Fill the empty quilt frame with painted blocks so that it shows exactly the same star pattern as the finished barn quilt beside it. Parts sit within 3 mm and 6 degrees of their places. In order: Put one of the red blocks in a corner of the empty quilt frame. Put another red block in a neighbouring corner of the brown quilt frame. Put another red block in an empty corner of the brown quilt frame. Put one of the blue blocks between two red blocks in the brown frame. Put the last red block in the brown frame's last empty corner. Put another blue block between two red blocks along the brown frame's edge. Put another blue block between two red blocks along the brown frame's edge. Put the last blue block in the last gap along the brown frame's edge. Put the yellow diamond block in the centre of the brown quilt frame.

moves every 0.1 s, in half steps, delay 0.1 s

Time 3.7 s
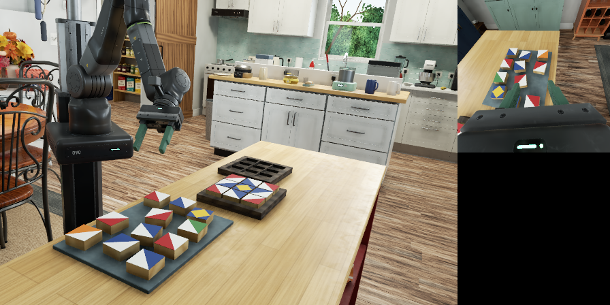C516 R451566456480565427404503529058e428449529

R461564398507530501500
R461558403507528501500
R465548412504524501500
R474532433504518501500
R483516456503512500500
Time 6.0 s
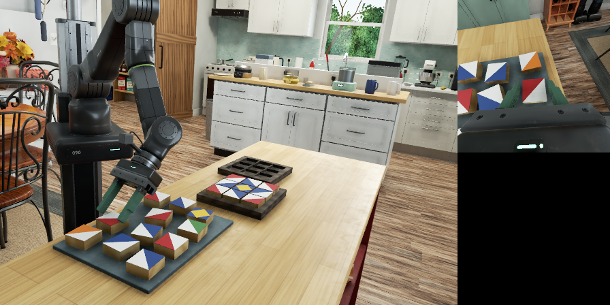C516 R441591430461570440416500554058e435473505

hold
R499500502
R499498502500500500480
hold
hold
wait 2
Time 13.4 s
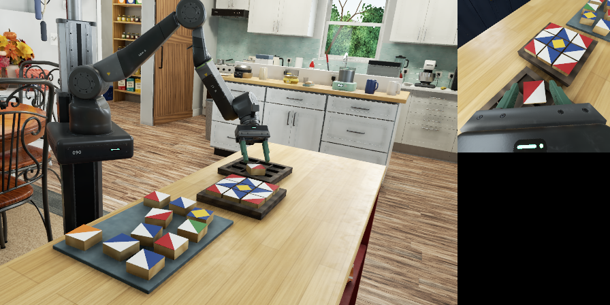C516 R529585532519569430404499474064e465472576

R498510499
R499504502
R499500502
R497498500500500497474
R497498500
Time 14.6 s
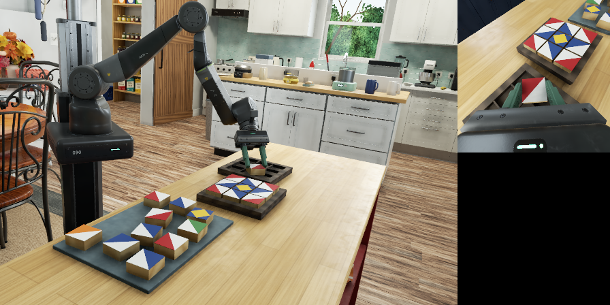C516 R529588532519569430404501474049e466473576

R499464502500498500500
R508440509500488500500
R521428519500476500500
R536444536500462500500
R548474546500450500500
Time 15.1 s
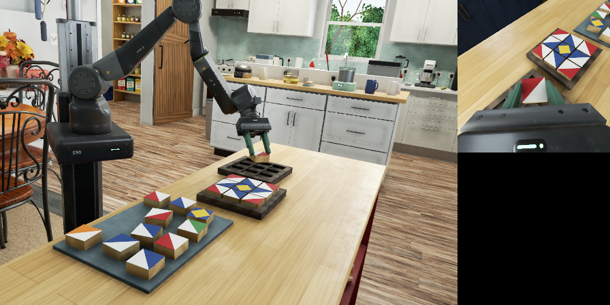C516 R535574537533569436411500454049e459463576

R554500550498442499500
R554512550498442499500
R548522548500444500500
R545526543501450498500
R532526530503462500500
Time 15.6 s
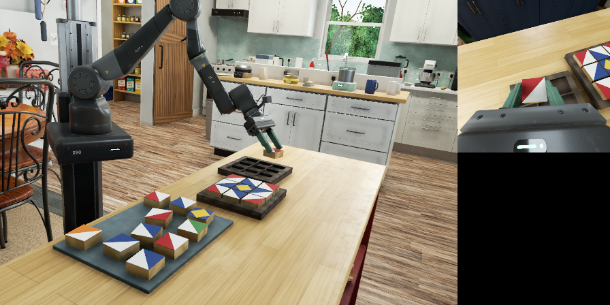C516 R548578549558568456440500420049e460465571

R520520520503476500500
R507510511500488500500
R500502503500496500500
hold
hold
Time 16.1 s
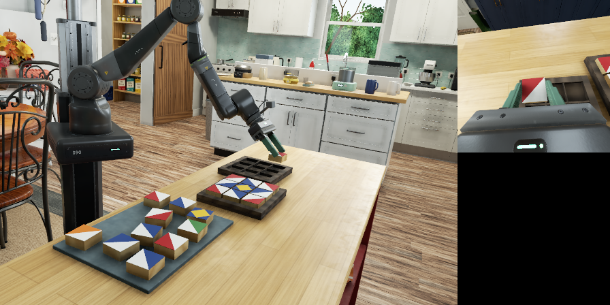C516 R551581552563569464450500413049e461466569

R500512500501502498500
R503528500
R503534500500502500500
R500530500
R496524502
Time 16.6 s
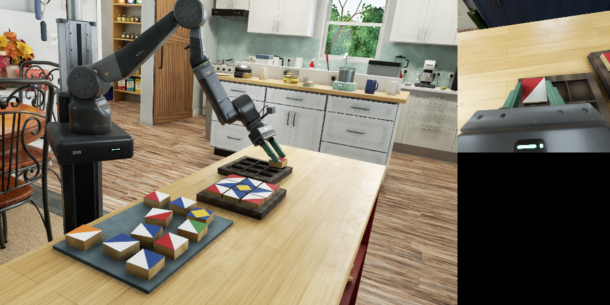C516 R552588551563569463448501414049e465471568

R497516500
R497516500
R498516499500500500510
R498514499502500501509
R501510498
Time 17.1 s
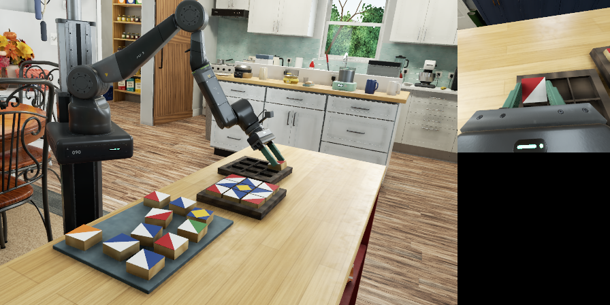C516 R551591552563569463449501414059e466473568

hold
hold
hold
hold
hold
hold
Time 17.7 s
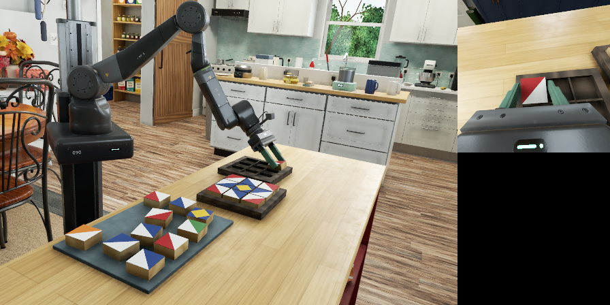C516 R551591551562569463449501414058e466474567

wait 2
R497484500
R494466501
R484438508
R472420516
R457416525498500499500
R449426529497500500500
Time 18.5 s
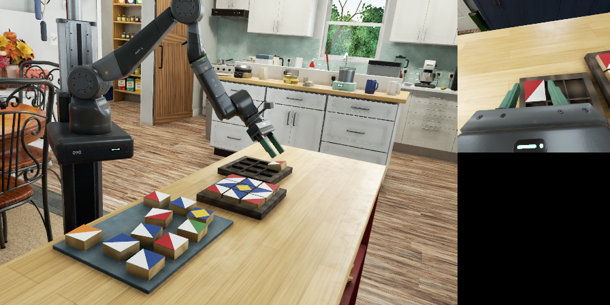C516 R548577554563569463449501414058e457461571

R455450525
R466474517
R484492508
R493496502
hold
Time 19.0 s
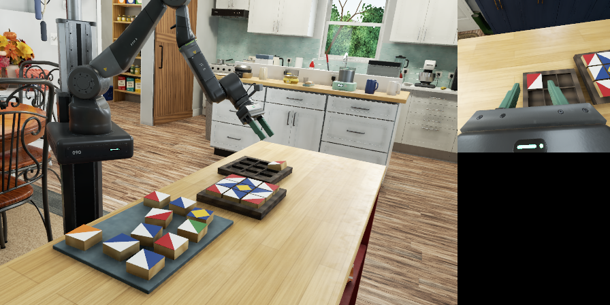C516 R539568559562569463449500414058e450454574

hold
R509504492500500500506
R522514485
R537534476
R545546472500500497500
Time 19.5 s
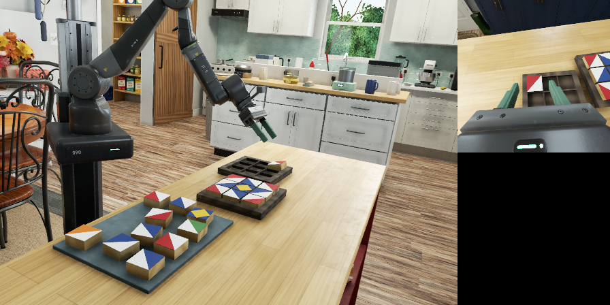C516 R544572556562569463449500414064e454458572

R540544475
R526530483
R511512493
hold
hold
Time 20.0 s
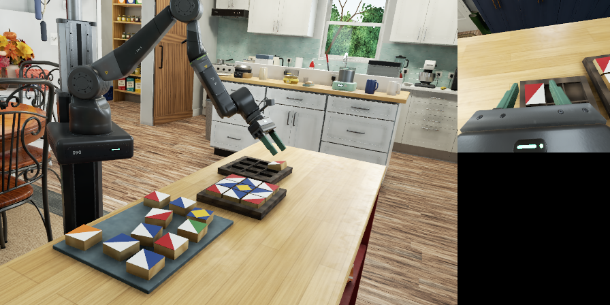C516 R550579552563568463449500414064e460465569

hold
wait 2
R490504503495500496500
R487510507493500492500
R491516505495500493500
R499518502498500496500
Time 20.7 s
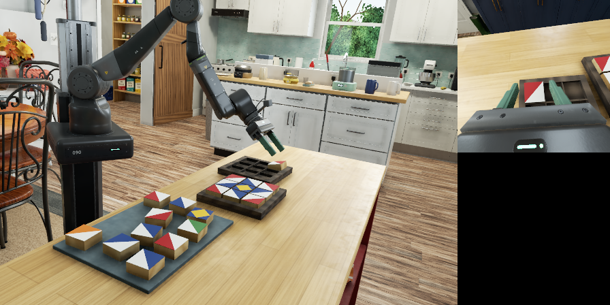C516 R549580553565565461449499414064e461467569

R504528495
R507534495
R507530495
R502520497
R500508497
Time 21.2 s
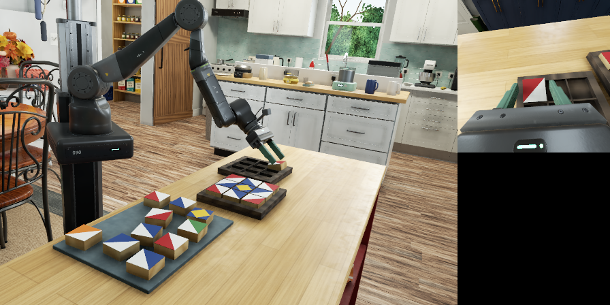C516 R551588552566564460449499414064e466473568

R498502499
hold
hold
R499498502500500500474
hold
hold
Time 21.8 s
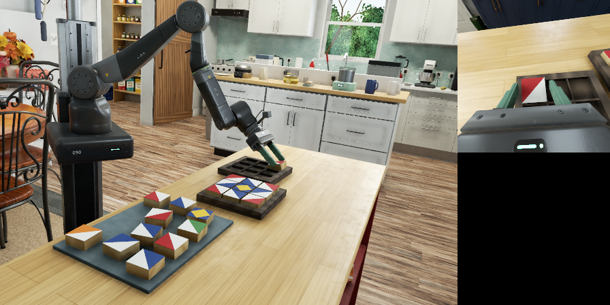C516 R551589552566564460449499414064e466473568

hold
hold
hold
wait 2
R498494499
R498488499502500504500
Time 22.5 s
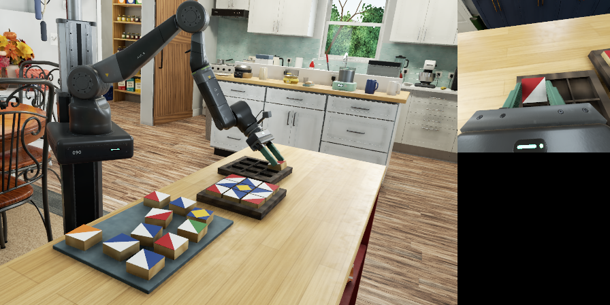C516 R551589552566564460449499414049e466473568

R498484499507500511500
R498484499512500517500
R498486499512500520500
R498488499511500519500
R500490500509500517500
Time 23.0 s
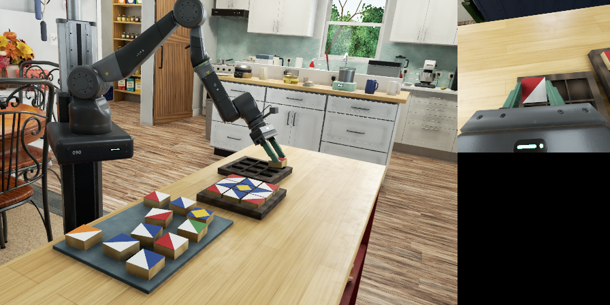C516 R551586551556576467449500414049e463469571

R500492500509500515500
R496494502507500511500
hold
hold
hold
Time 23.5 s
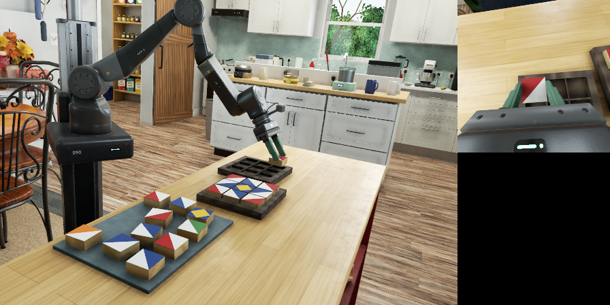C516 R551585551550582471449500414049e463468574

R498508499
R497516500
R497518500
R496516499
R497514498
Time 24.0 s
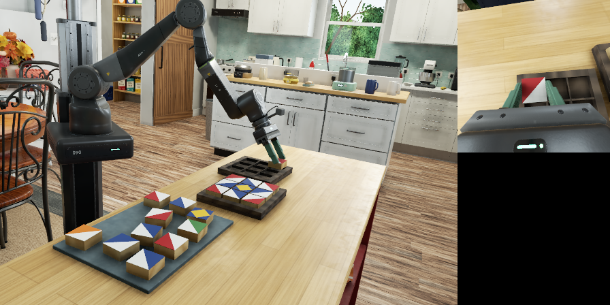C516 R551588551549582471449500414049e464471574

R497514500
R497512500
R497508500
hold
hold
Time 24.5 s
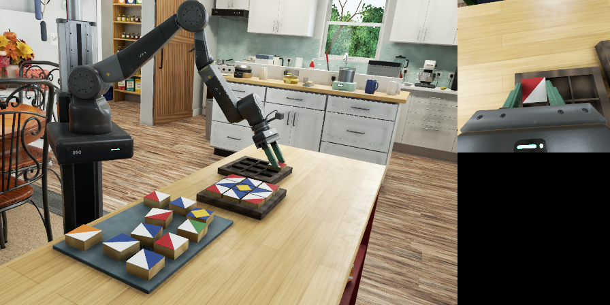C516 R551591551550582471449500414049e466472573

R497502500500500500510
R497502500500500500509
hold
hold
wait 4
R497484500
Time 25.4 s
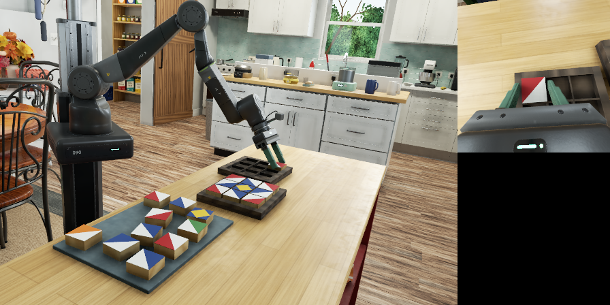C516 R551592551549582471449500414058e466472573

R496464502
R487438507
R473420515
R457416525
R448424530
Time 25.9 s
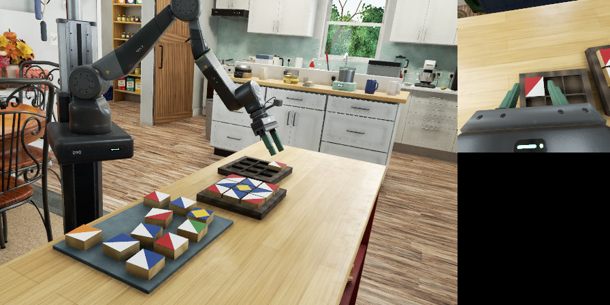C516 R546576554550582471449500414058e456460576

R455448525
R466474517
R483492509
hold
hold
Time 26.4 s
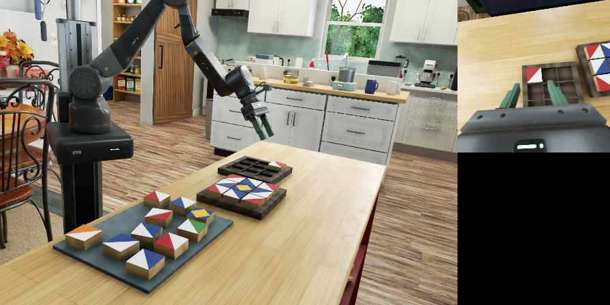C516 R539569558550582471449500414058e449454579

R490500484500504500500
R478502467500510500500
R463504440500516497500
R451506420498522496500
R439508403497528498500
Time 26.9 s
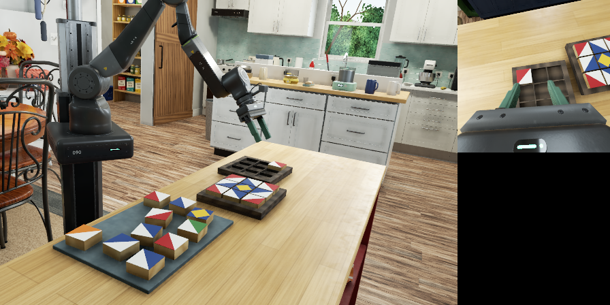C516 R532570547547581465440500420058e448452573

R433510394497530498500
R431510390498532496500
R431510390498532496500
R430510392497532498500
R430510392494532498500
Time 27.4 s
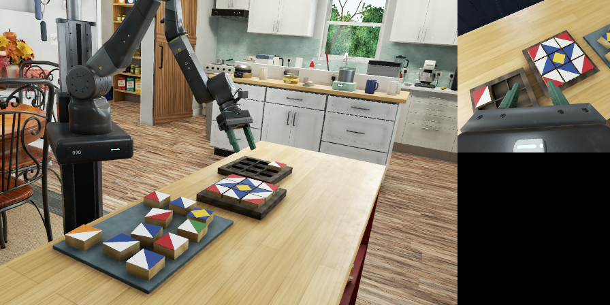C516 R513573515536579450418501443058e444451558

R430510392494532498500
R430510392496530499500
R430510392496530499500
R430512392496532499500
R430512392494532498500
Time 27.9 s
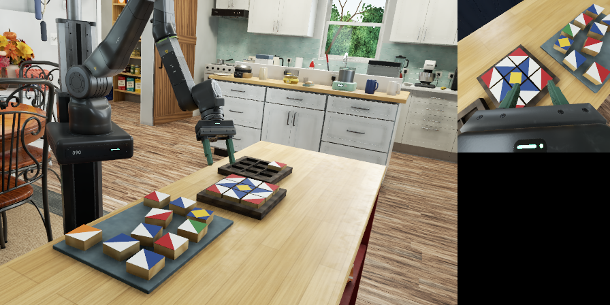C516 R495577486520576438405500469058e442453542

R430510392494532498500
R430510394496532499500
R430512394496532499500
R432512393496532499500
R430512394494530501500
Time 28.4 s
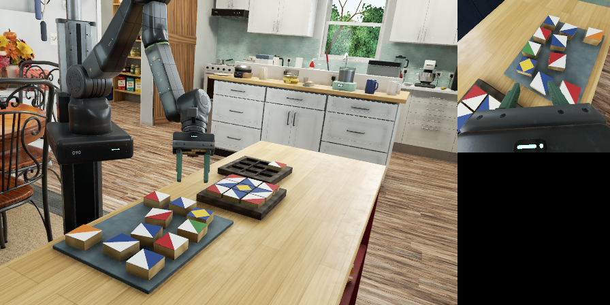C516 R479580460504574433400500495058e439459526

R436512404494528501500
R443512414496526499500
R458508437497520500500
R474504459497512500500
R486500482497506500500
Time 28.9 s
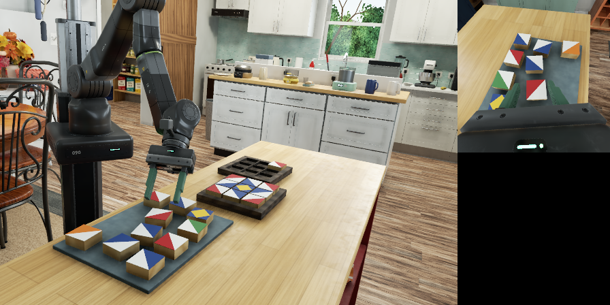C516 R466583439490572431401500515058e437465515

hold
hold
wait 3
R500498503
hold
hold
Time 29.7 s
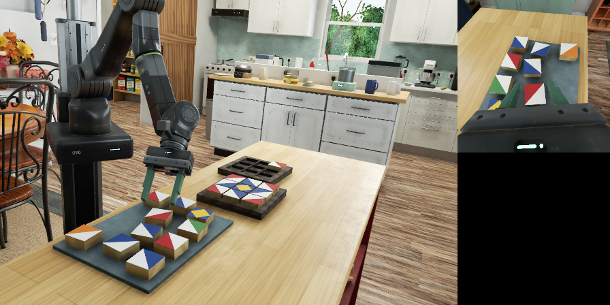C516 R466583439489571431401500516058e437465515

hold
R499512504
R498524506
R498530506
R498530503
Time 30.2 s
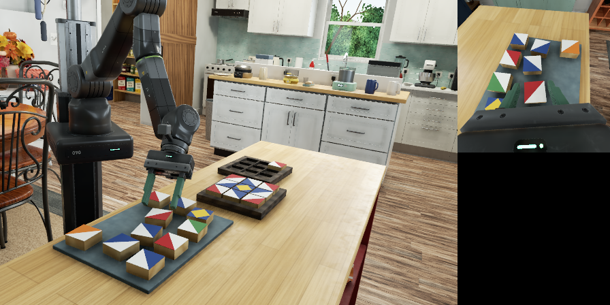C516 R466587440489571431401500516058e438468513

R499526502
R500518500
R499510502
R499504502
hold
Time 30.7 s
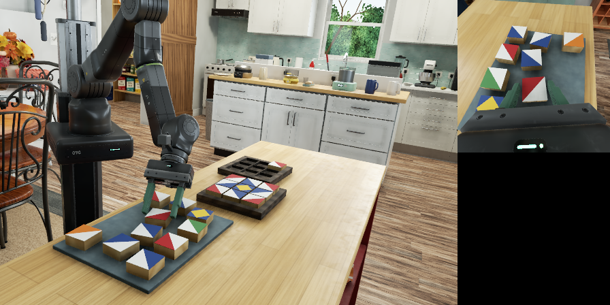C516 R466592440489571431401500516058e439471511

hold
R497498500500500500480
hold
hold
hold
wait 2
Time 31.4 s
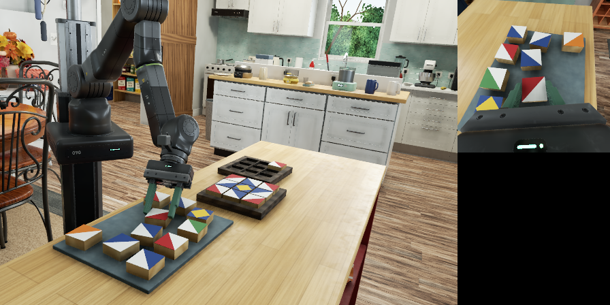C516 R465592440489571431401500516049e439471511

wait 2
R499482502
R502464504500498500500
R508446519504490498500
R516442538508478499500
R527454559514464501500
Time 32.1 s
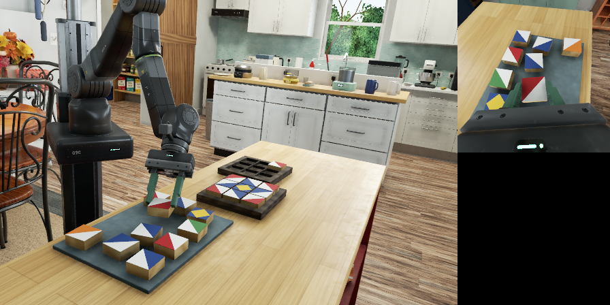C516 R468582444495573432400500508049e435462517

R537474575519452502500
R543486582519448502500
R543490585519446502500
R543494587518444504500
R543496587513444506500
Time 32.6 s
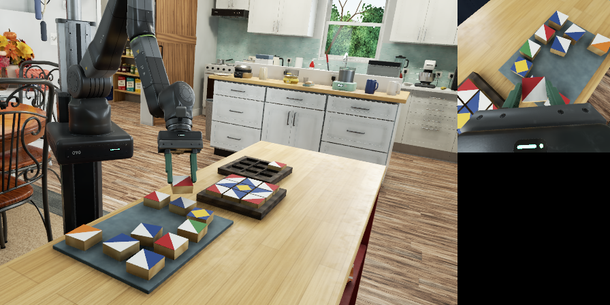C516 R479578465521583449408500462049e430452526

R545498589511444506500
R545498591509444505500
R542498592508444503500
R542500592505444504500
R544502590503444502500
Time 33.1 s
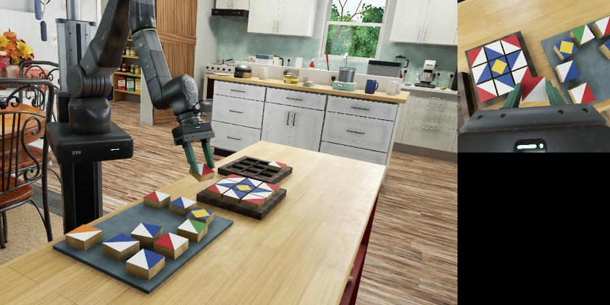C516 R492578491539588472443500418049e430449532

R542502592503444502500
R541502593502444501500
R541502593501444498500
R541502593500444497500
R542502592499444494500
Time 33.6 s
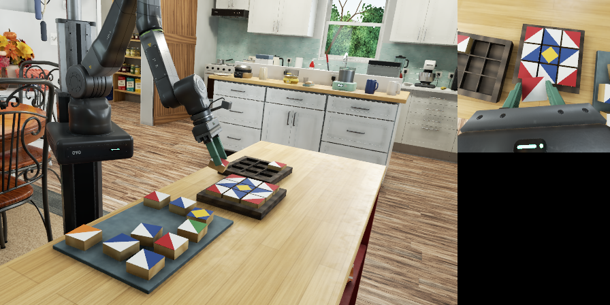C516 R502579513547588493486500401049e434449539

R542502592501444493500
R539504592502444494500
R537504592502444494500
R536504590503444490500
R536506590506446489500
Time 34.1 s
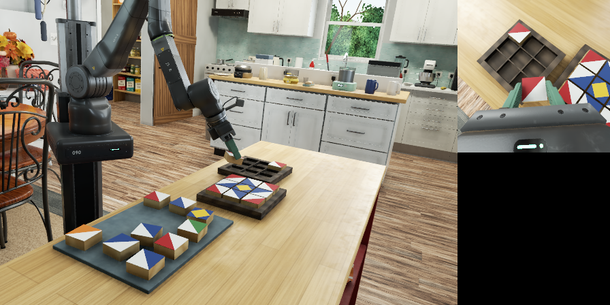C516 R513580538549585519537500407049e441452543

R538508588507446488500
R536508587510446487500
R534508586511446486500
R531508578513452487500
R525506568514458488500
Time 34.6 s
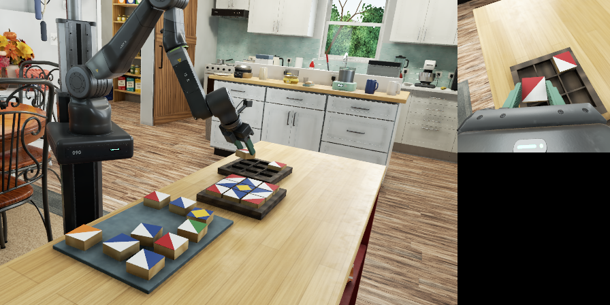C516 R524583560542577548576500435049e452461544

R517504549512468491500
R511504531509478495500
R505502517505490497500
hold
hold
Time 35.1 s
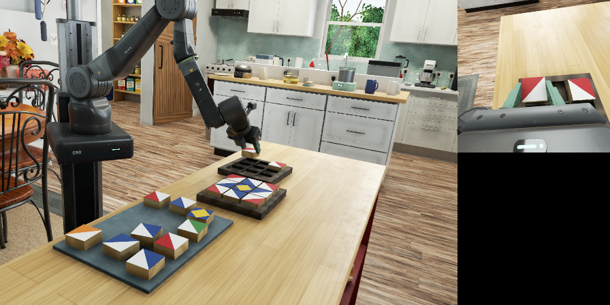C516 R527584568536571560586500449049e456467544

R497498498500500500500
hold
R497500500
R499508502
R497518500
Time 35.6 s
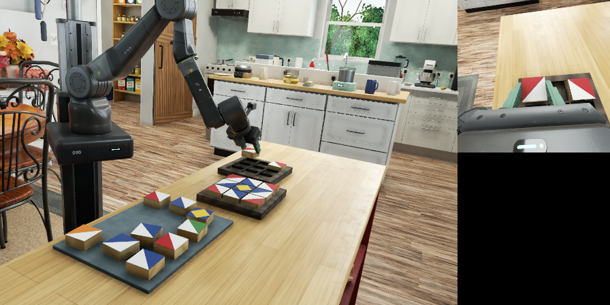C516 R527585568536571560586500449049e457467544

R498520499
R498518499
R497516500
R497516500
R499512502
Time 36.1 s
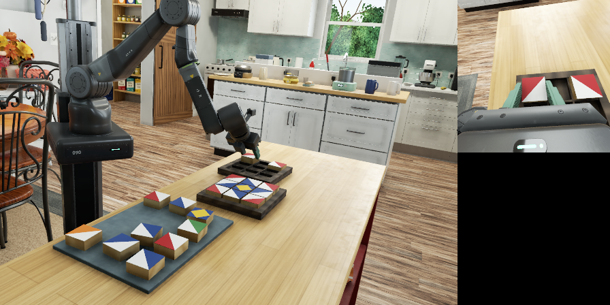C516 R527590568536571560586500449049e460471543

R499508502500500500510
R497502500500500500509
hold
hold
hold
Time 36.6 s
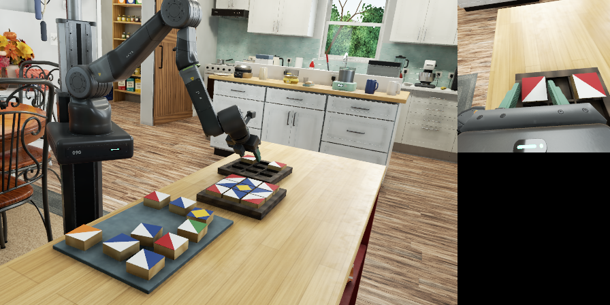C516 R527591568536571560586500449058e460472543

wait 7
R497482500
R495464493500502500500
R486456463500510500500
R476460427500520500500
R468468398499528502500
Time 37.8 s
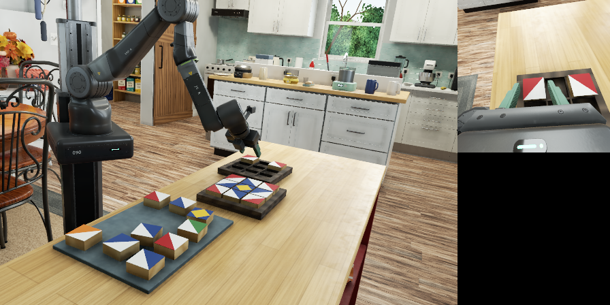C516 R525585563539571558583500445058e454465540

R465476386497530500500
R463484382497532500500
R462488381499534502500
R463492379499534502500
R461492378499534502500
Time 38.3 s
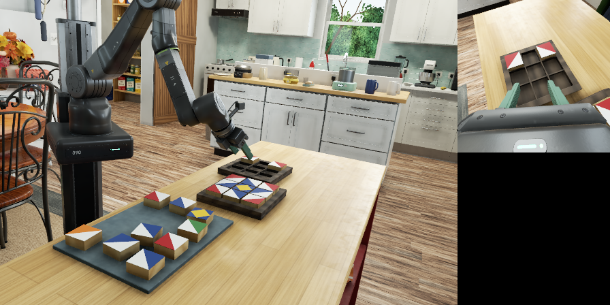C516 R515580528554573542561500421058e442460527

R461492378499534502500
R461494378499534502500
R463496379499534502500
R463498379498534503500
R461498378498534503500
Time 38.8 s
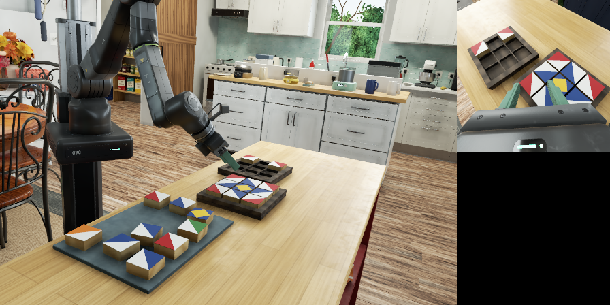C516 R506579499563573525537501407058e431460516

R461500378499534502500
R461500378499534502500
R462500376499534502500
R461502378499534502500
R461504378499534502500
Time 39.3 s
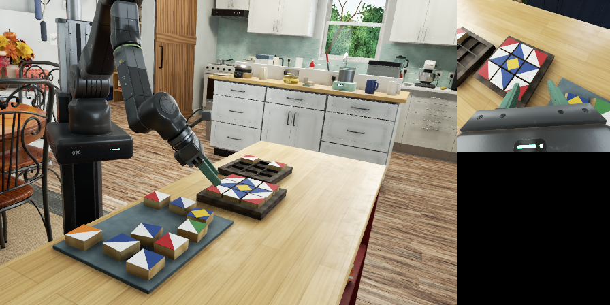C516 R496579466566575505507501400058e422463504

R461504378499534502500
R461504378499534502500
R461504378499534502500
R462506381500534503500
R462508386500532503500
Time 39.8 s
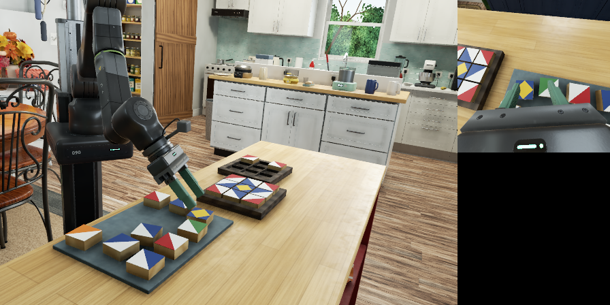C516 R486581433563576484476500403058e415471494

R468508398499528502500
R477506426499522502500
R483502454499514502500
R493500479
R497498495498502499500
